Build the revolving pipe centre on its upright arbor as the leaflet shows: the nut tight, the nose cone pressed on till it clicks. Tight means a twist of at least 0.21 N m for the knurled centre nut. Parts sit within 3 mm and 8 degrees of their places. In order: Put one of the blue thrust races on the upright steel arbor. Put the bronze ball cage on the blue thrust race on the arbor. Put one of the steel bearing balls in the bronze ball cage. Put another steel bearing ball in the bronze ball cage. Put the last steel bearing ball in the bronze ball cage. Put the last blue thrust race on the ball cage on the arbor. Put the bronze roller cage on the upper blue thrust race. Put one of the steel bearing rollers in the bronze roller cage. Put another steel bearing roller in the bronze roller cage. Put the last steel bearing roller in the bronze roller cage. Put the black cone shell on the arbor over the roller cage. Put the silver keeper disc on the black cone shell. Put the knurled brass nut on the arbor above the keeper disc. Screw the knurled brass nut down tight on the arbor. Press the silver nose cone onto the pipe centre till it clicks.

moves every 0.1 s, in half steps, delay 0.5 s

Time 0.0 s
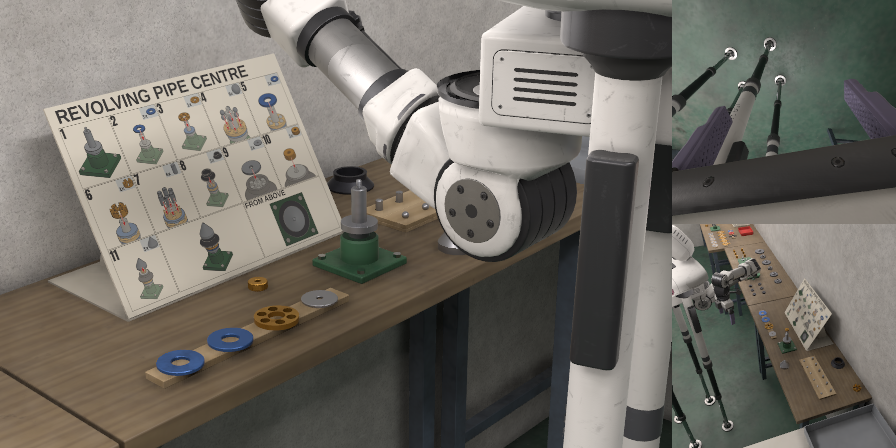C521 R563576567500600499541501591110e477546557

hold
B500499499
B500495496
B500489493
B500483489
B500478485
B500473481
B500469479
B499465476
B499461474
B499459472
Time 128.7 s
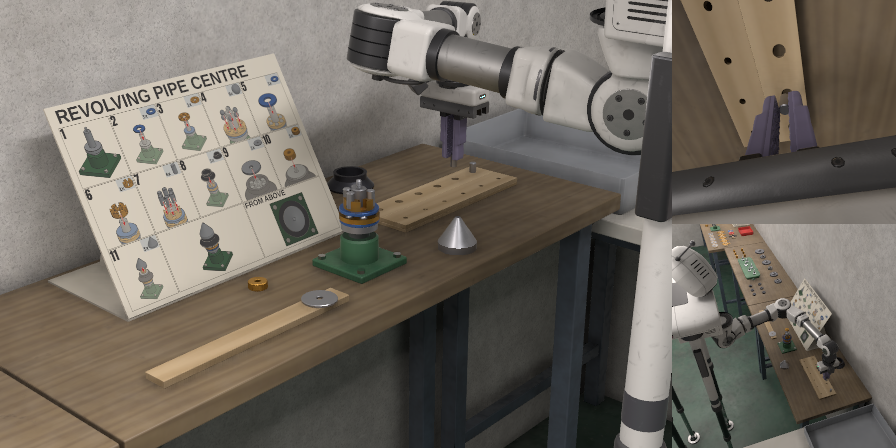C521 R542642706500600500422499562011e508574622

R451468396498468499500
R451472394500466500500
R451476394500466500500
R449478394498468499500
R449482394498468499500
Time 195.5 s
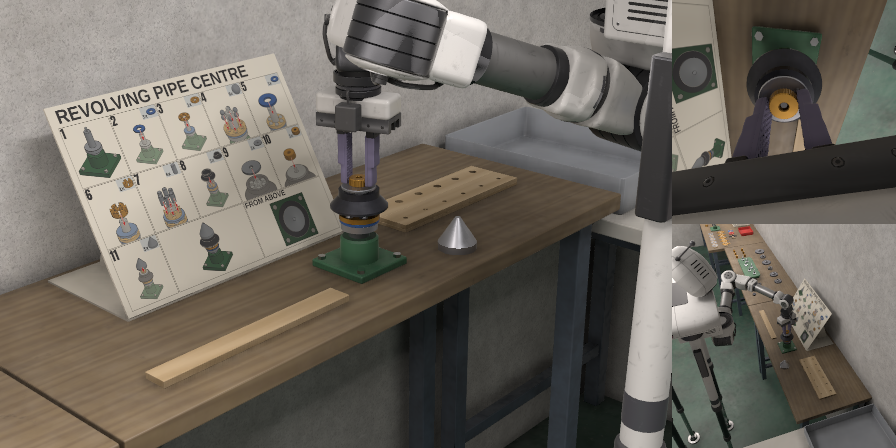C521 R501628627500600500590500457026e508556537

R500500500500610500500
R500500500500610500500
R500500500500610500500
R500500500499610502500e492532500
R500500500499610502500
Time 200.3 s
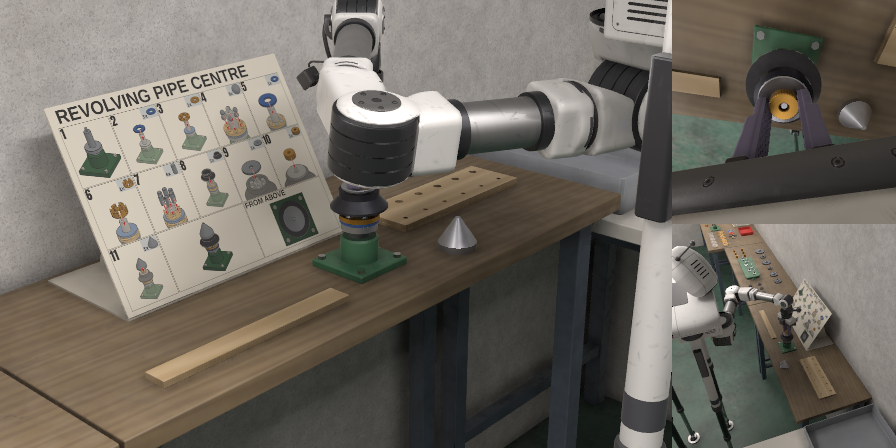C521 R501628627500600500536500593026e503584537

hold
R503486503
R513460505500498500500e501454504
R537452516500494500500e500430515
R573464529500490500500
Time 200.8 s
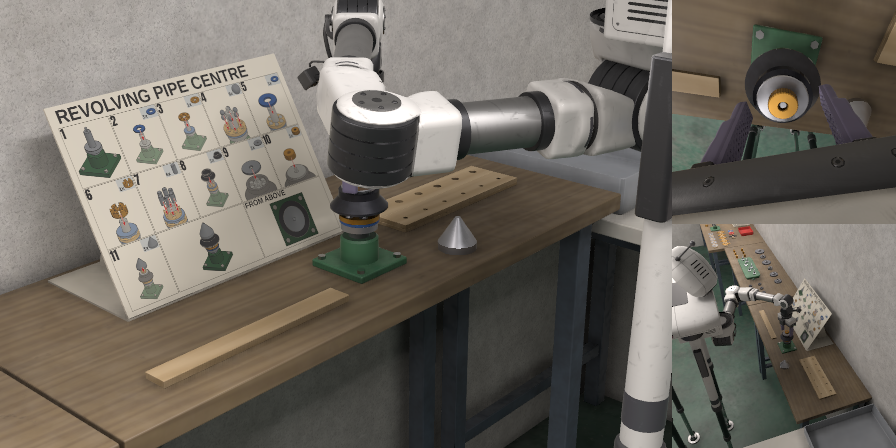C521 R501628627500600500536500593070e503584537

R599492540500488500500
R606516544500488500500
R601540541501488498500
R591560538501488498500
R577580530501488498500
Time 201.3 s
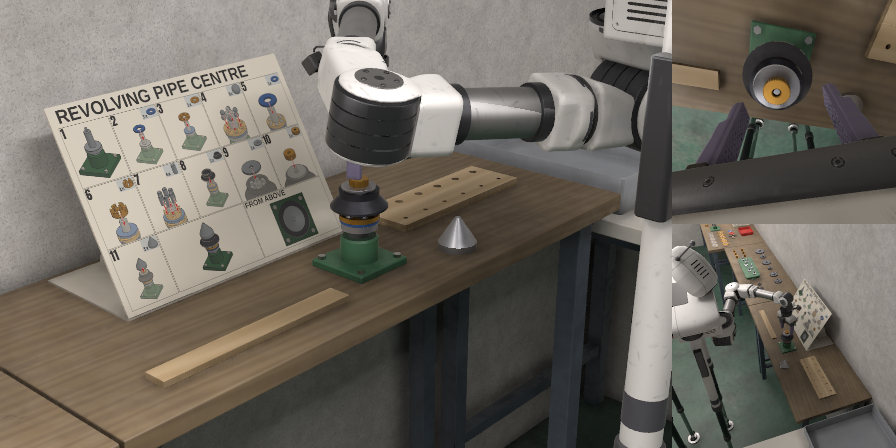C521 R505622628500600500534500594073e503576538

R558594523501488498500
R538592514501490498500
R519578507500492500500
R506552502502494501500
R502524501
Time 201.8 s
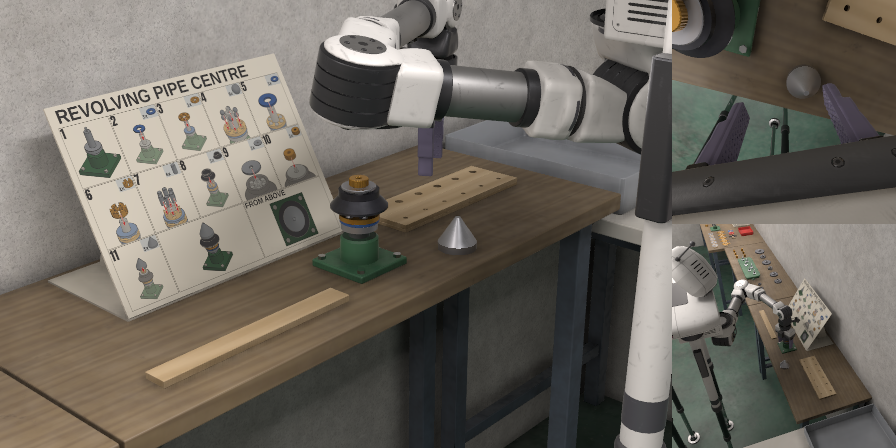C521 R530628638500600500524500597073e498573553

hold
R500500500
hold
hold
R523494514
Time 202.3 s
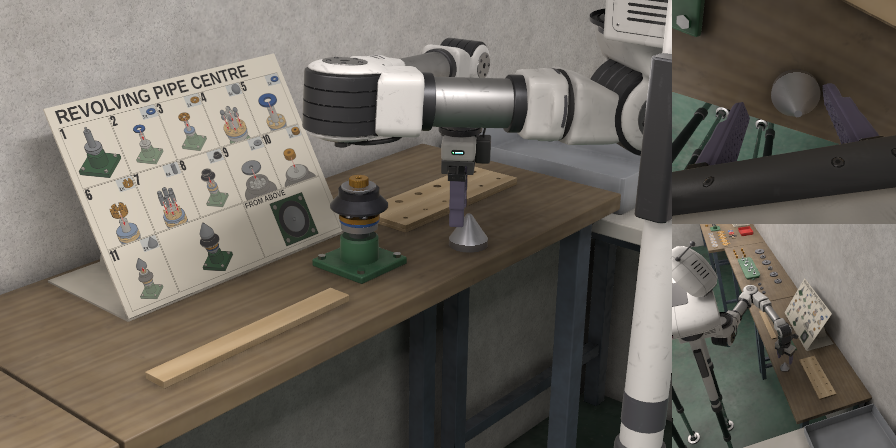C521 R538649642500600500515500599073e495581562

R551490528
R565494536498502499500
R562504533
R540506521
R518506509
hold
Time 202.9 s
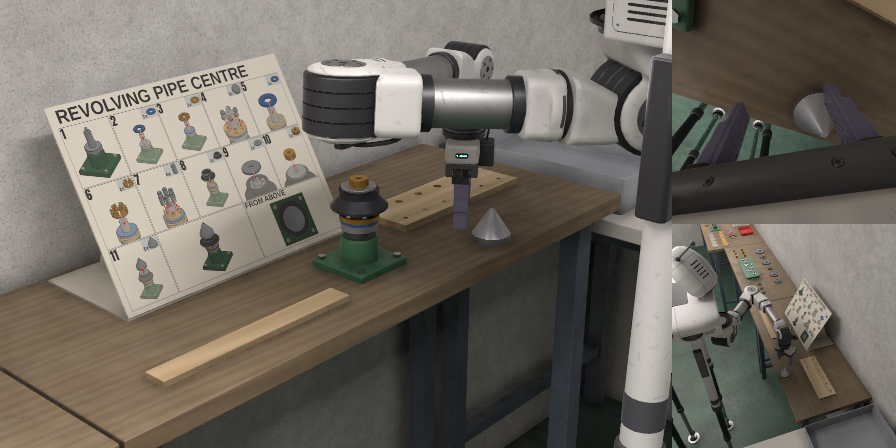C521 R543648645500600500515500599073e494581568

hold
hold
R500518500
R500536500
R500546500
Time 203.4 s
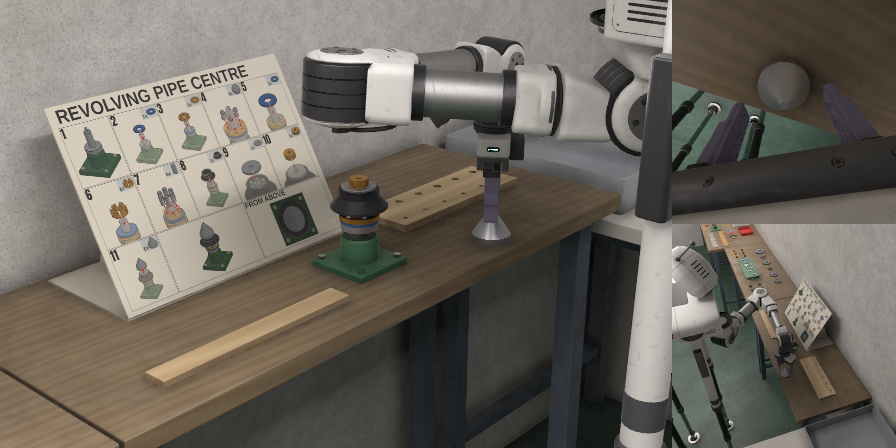C521 R552649649500600500516500599073e494581580

R500544500
R500532500
R502518501
hold
hold
hold
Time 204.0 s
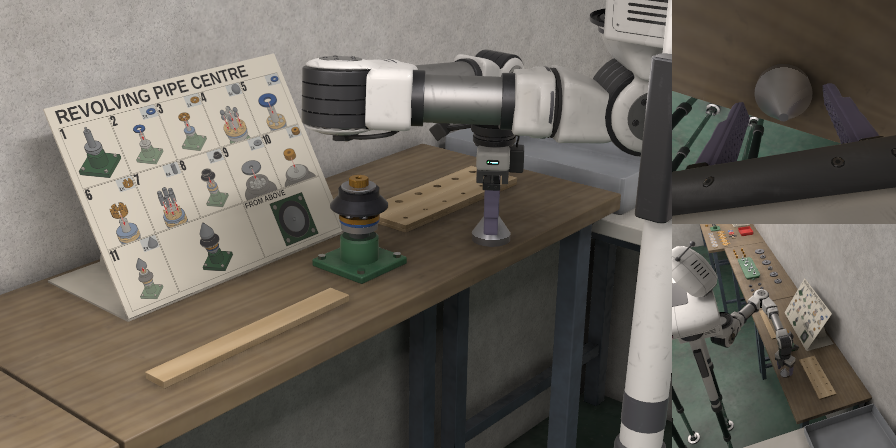C521 R552656649500600499516501599073e494586580

R500500500500500500477
hold
hold
hold
hold
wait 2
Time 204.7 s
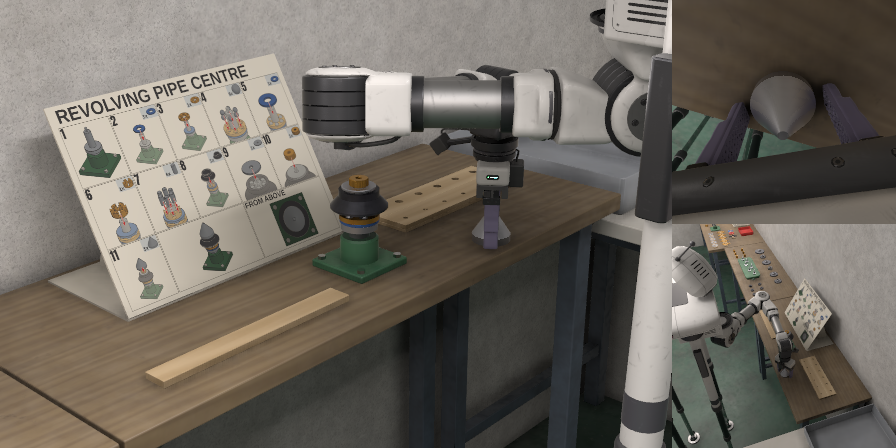C521 R552660649500600500516500599073e494587581

hold
R498484499
R496454499
R489424495502500501500e500466475
R474402489e501456457
R454398480e504452437
R437404473e506456421
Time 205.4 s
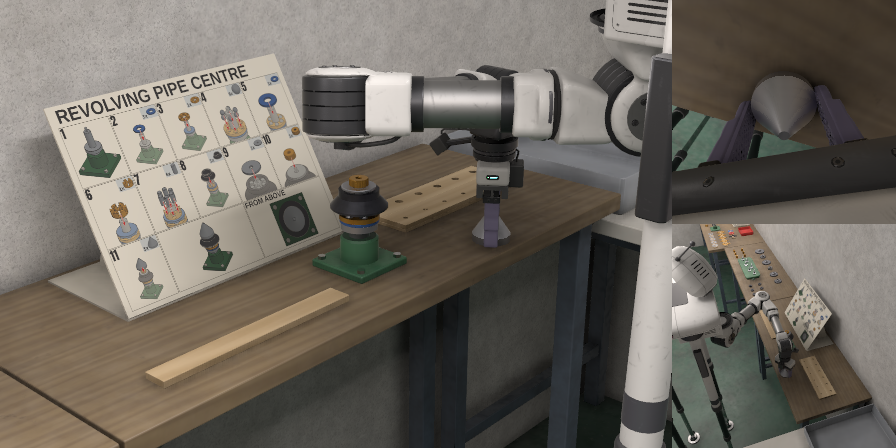C521 R552660649500600500516500599058e494587581

R424418466
R413430463
R403442458
R400454455
R396464454
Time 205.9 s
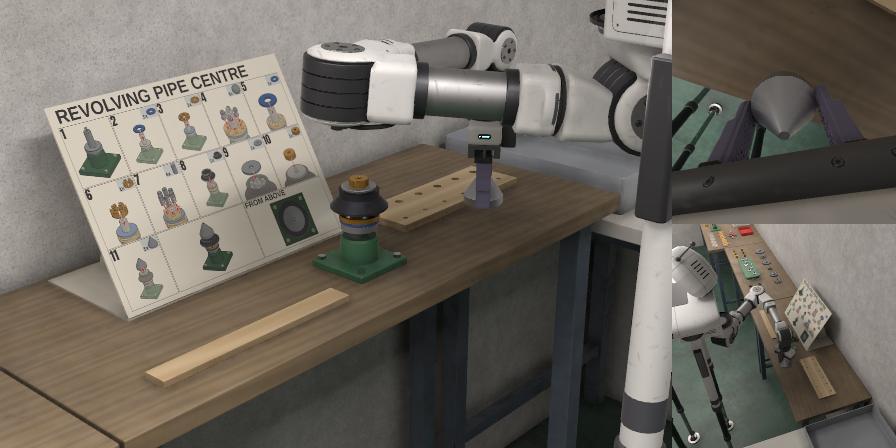C521 R545638646500600501516499599058e495576568

R394476454
R400490455
R417506462
R443516475
R472516489
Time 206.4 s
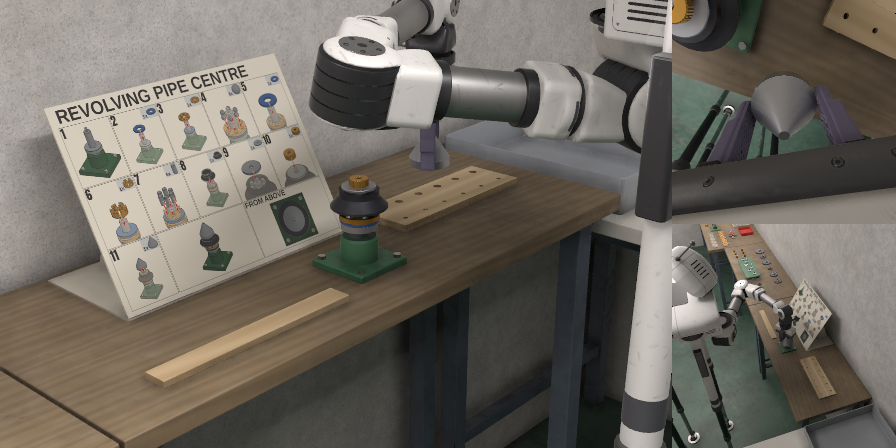C521 R522623636501600501516499599058e500573546

R494512498
R502504501499500502500
hold
R500498500
hold
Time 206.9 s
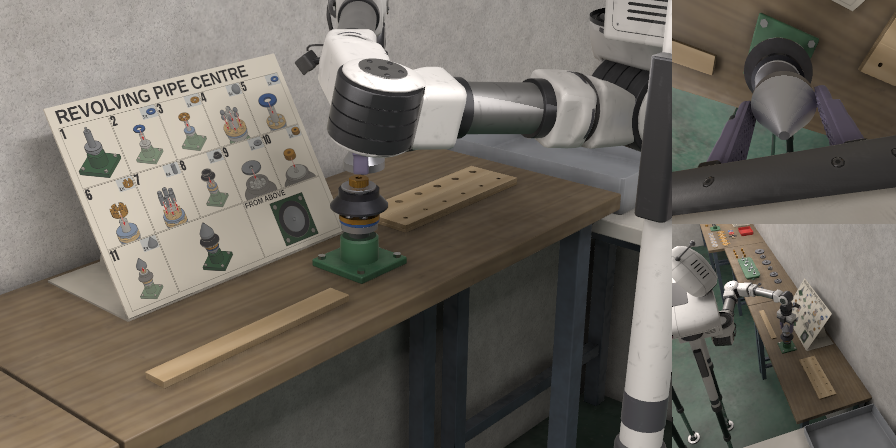C521 R502622627501600501516499599058e503576536

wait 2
R502512501
R502524501
R500526500
R500518500
R500510500
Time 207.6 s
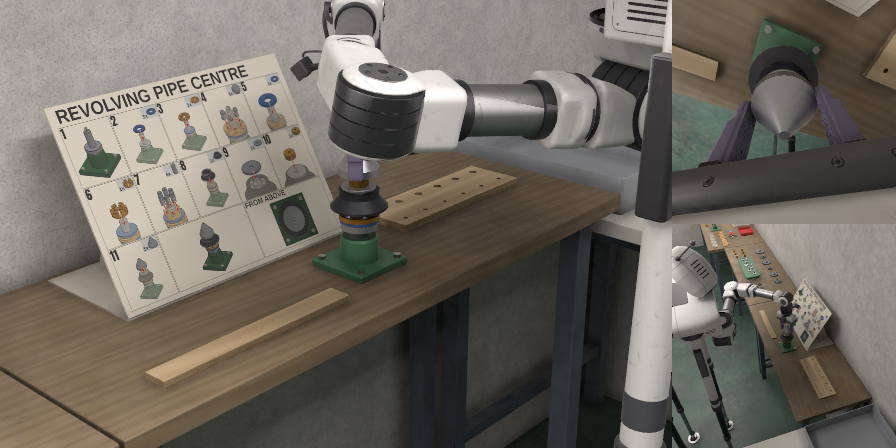C521 R501624627500600500516500599058e504577536

R502508501
R500506500
R500508500
hold
hold
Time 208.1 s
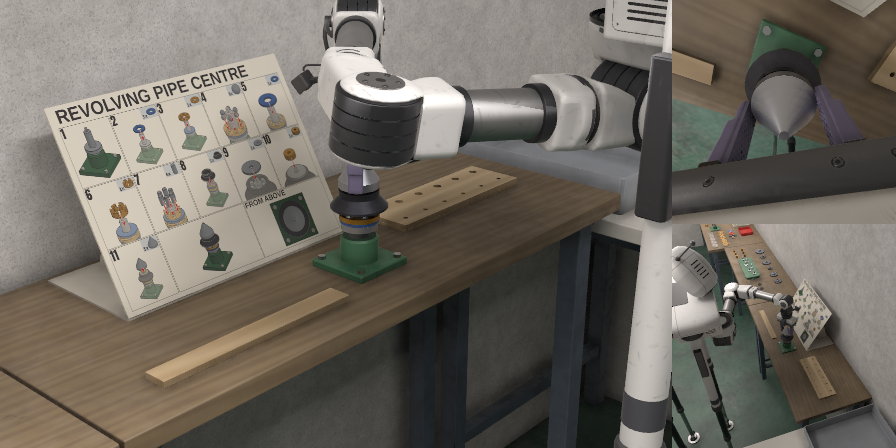C521 R501629627500600500516500599058e503579536

R502500501
R502496501
R502494501
hold
hold
R500498500
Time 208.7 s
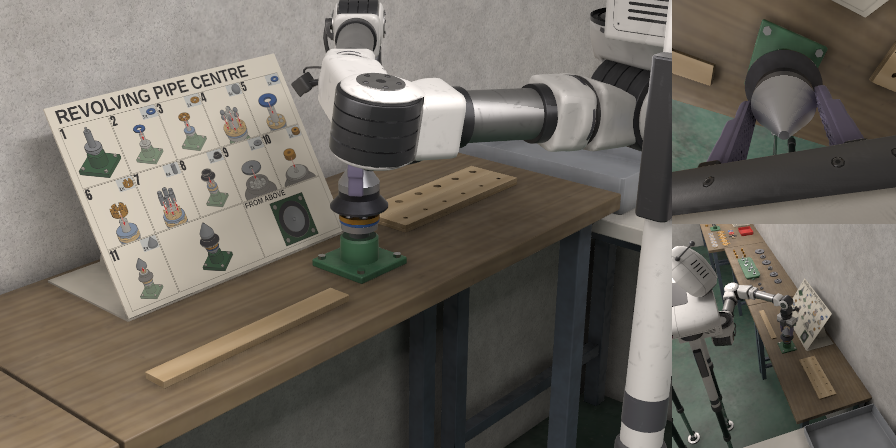C521 R501630627500600500516500599058e503579536

hold
hold
hold
R502500501500500500514
hold
hold
